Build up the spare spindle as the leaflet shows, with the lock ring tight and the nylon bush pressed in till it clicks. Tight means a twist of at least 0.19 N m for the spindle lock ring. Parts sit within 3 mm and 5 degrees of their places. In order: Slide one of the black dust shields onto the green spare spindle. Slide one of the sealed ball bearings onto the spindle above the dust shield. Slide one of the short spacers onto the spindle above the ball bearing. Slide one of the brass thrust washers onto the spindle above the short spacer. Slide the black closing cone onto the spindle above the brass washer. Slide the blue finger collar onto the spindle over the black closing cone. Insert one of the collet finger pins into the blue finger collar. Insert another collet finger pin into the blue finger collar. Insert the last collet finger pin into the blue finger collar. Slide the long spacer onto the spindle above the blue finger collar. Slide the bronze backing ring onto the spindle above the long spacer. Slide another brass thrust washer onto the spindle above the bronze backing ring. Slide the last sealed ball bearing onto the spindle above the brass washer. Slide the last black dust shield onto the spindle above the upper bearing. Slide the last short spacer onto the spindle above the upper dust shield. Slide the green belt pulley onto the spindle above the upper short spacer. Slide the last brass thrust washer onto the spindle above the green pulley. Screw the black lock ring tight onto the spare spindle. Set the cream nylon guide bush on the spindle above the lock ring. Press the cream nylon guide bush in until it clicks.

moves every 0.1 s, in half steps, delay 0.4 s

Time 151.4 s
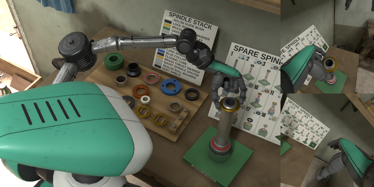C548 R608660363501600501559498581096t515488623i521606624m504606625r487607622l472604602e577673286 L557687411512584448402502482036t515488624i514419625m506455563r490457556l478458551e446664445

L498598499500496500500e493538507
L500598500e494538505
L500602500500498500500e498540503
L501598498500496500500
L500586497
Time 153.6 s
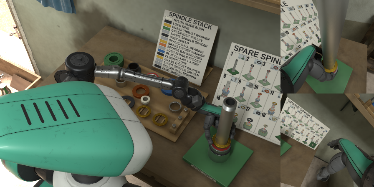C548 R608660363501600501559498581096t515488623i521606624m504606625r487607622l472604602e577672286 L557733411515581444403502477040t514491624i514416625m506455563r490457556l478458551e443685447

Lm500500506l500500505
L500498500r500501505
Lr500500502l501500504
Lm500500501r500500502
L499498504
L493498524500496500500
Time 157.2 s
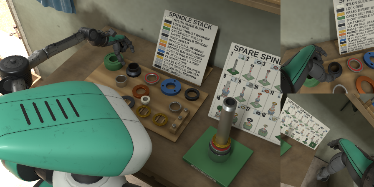C548 R608660363501600501559498581096t515488623i521606624m504606625r487607622l472604602e577672285 L476737522542589481456502410046t515496624i515411625m506456574r490460566l479461559e392684445

L505516496
L512532494t500492500i500508500m500500499r500500498l500500499
L517546490t500499500i500501500m500500501r499500500l500501500
L517548490t500494500i500506500m500500499r500500499e512508504
L514542490t500501500i500498500m500500501r500500501l500500501
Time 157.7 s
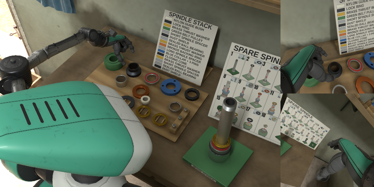C548 R608660363501600501559498581096t515488623i521606624m504606625r487607622l472604602e577672285 L476738522542589482456502410043t515494624i515414625m506456574r490460566l479461559e392684445

L509530494
L506518495t500502500
hold
hold
hold
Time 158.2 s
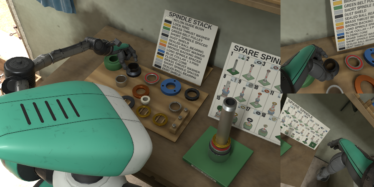C548 R608660363501600501559498581096t515488623i521606624m504606625r487607622l472604602e577672285 L480749520542589481456502410038t515490624i515417625m506456574r490460566l478461560e395687446

Lt500494500i500506500
Lt500488500i500512500
Lt500496500i500503500m500500499
Lt500494500i500505500m500500497r500500497l501500498
hold
Lt500494499i500505499m500500497r500500497l501500497
Lt501494499i501506499m500500497r500500497
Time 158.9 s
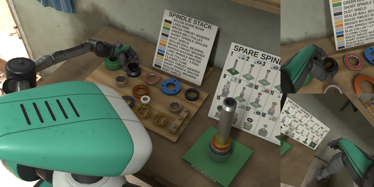C548 R608660363501600501559498581096t515488623i521606624m504606625r487607622l472604602e577672285 L480750520542589482456502410029t515484624i515423625m506456574r490460566l478461560e395687446

Lm500500497r500500497l500500498
Lm500500497l500500498
Lm500500497r500499498l500499498
hold
Lt501489499i501511499
Lt501481497i502519497r500499499l500499499
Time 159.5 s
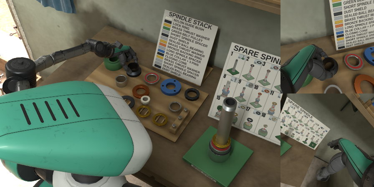C548 R608660363501600501559498581096t515488623i521606624m504606625r487607622l472604602e577672285 L480750520542589482456502410028t515483624i515423625m506456568r490460561l479460555e395687446

Lt501476495i502523495m500499498r500499498l500499498
Lt501476494i502524494
Lt502476494m500499497r500499498l500499498
Lr500499498
L499496502
L499488502
L502472497500502500500
L511452491
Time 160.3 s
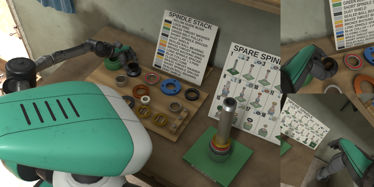C548 R608660363501600501559498581096t515488623i521606624m504606625r487607622l472604602e577672285 L480750520542589482456502410027t515482624i514424625m506455564r490458557l478458552e395687446

L524434477500506500500
L536420464500512500500
L548412451500518500500
L556410442500520500500e507472505
L563412437500520500500e512470504
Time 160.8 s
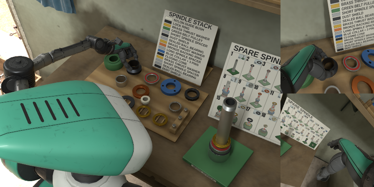C548 R608660364501600501559498581096t515488623i521606624m504606625r487607622l472604602e577672286 L482742518542589481455502411027t515482624i514424625m506455563r490457557l478458551e394685445

L563414432500520500500e514474505
L564412428498520499500e518476506
L563424422500520500500e526478509
L566416425501520498500e531470508
L564422421500522500500
